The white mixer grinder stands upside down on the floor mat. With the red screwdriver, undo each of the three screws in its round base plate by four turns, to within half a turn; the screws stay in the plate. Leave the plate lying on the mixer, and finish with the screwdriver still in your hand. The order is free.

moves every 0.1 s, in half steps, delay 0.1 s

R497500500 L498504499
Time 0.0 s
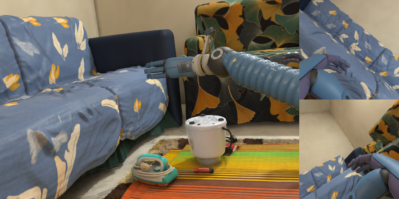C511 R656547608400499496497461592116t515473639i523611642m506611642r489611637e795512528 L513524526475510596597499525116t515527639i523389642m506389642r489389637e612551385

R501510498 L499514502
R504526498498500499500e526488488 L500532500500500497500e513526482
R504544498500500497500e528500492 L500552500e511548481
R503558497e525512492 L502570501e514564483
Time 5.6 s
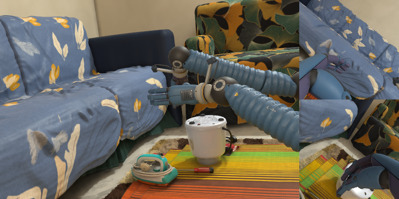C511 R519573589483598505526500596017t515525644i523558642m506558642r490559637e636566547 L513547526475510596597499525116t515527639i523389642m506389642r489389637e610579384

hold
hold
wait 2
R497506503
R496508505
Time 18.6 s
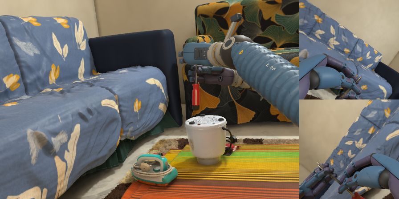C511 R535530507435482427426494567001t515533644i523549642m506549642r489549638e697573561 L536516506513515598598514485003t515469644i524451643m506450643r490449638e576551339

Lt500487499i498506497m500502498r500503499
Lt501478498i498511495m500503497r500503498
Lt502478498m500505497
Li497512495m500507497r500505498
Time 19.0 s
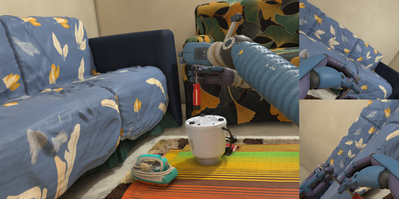C511 R535530507435482427426494567001t515533644i523549642m506549642r489548638e698573561 L536516506513515598598514485000t515466644i523451642m506450642r489449638e576551339

Lt502481497i497513494
hold
Rt502522497i498491496m499494497
hold
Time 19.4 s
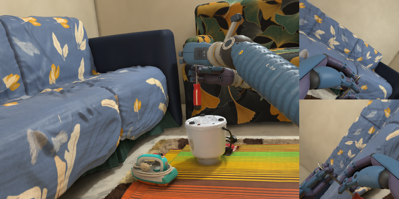C511 R535530507435482427426494567001t515532644i523549642m506548642r489547638e698573561 L536516506513515598598514485000t515465644i524451643m506451642r489449638e576551339

hold
Lt501490499i498506497m500503498r500503499
Lt500501500i500501500m500501500r500501500
Li500499500m500499500r500499500
hold
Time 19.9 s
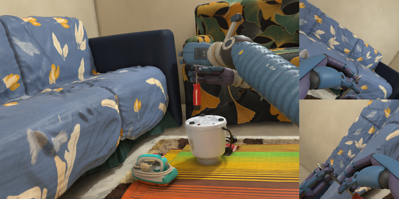C511 R535530507435482427426494567001t515533644i523549642m505549642r489547638e698573561 L536516506513515598598514485002t515467644i524451643m507450643r489449638e576551339

Lt500500501i500499499m500499499r500499500
Lt500501500m500499499r500499500
Lt500505500i500495499m500495499r500495499
Lt500509500i499490500m500491500r500492499
Lt500506500m500494500r501494499
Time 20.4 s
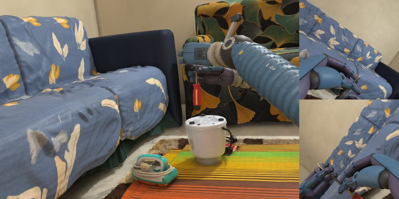C511 R535530507435482427426494567001t515533644i523549642m505549642r489547638e697573561 L536516506513514598598514485007t515470644i524448642m507447642r489446638e576551339

L499504502i499497500r501498500
L497504500503500497500i500501500m499501500
L497504497505500491500i500502500e508498488
L497506495506498490500
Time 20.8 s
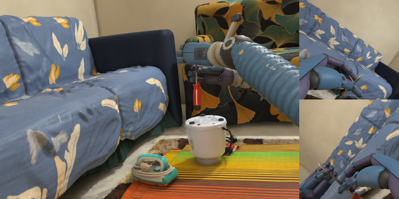C511 R535530507435482427426494567001t515533644i523549642m505549642r489547638e697573561 L536516506513514598598513485019t515475644i523440642m506441642r490440637e577551339

L495506493508498488500
L495506496506498490500
hold
hold
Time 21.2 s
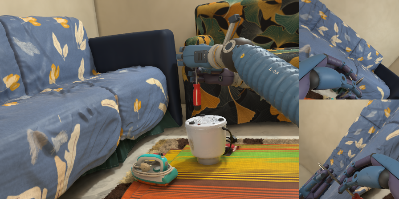C511 R535530507435482427426494567001t515533644i523549642m505549642r489547638e697573561 L535516505512508599599506487018t515475644i523442642m506442642r490441638e580553339

L497504503
L496504505
hold
hold
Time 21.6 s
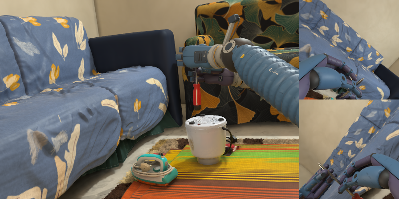C511 R535530507435482427426494567001t515533644i523549642m505549642r489547638e697573561 L535516505512508599599506487018t515475644i523442642m506442642r490441638e580553339

Lt500498500i500502500m500502500r500502500
Lt500495500i500506500m500505500r500505500
Ri497490495r501497499 Lr500505500
Lt500495500i500506500m500505500r500505500
Lt500496499i500506500m500505500r500505500
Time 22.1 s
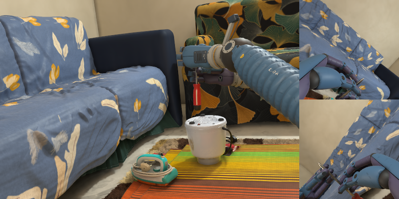C511 R535530507435482427426494567001t515533644i523549642m505549642r489547638e697573561 L534516505512508599599506487009t515471644i523447642m506446642r490445638e580553339

Lt500496499i500506499m500505500r500505500
Lt500501500i500502499m501500500r500505500
Lt500493500i498505498m500501499r500506500
Lt501484499i497508496m500504497r500502499
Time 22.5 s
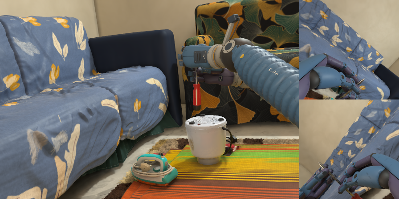C511 R535530507435482427426494567001t515533644i522549642m505549642r490547638e697573561 L534516505512508599599506487004t515469644i524450643m506449643r490451638e580553339

Lt502477498i497511495m500505497r500504498
hold
R497504500 Li498511495m500505498
Lm499505498
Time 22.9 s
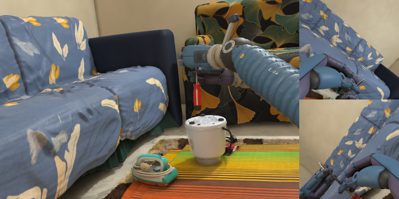C511 R535530507435482427426494567001t515533644i522549642m505548642r490547638e698573561 L534516505512508599599506487001t515467644i522451642m506450642r489451638e580553339

hold
Ri498490496m500495498
hold
hold
Rt501511500i499495498m500497499r500499499
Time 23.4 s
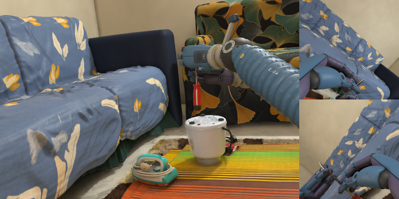C511 R535531507435482427426494567001t515533644i522549642m505549642r490547638e697573561 L534516505512508599599506487001t515466644i523451642m506450642r489452638e580553339

Rt500499500i500500499m500500499r500499500
Ri500501500m500500499r500501500
Rm500501500
Rt501500500i500501500m500501500r500502500
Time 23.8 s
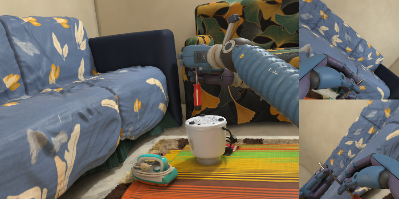C511 R535531507435482427426494567004t515531644i522550642m505549642r490547638e697573561 L534516505512508599599506487001t515466644i523451642m506450642r489452638e580553339

Rt500499500i500501500m500502500r500502500
Rt500495500i500505500m500506500r500505500
Rt500491500i500509500m500509500r500510500
Rt500490500i501509500m500509500r500511500
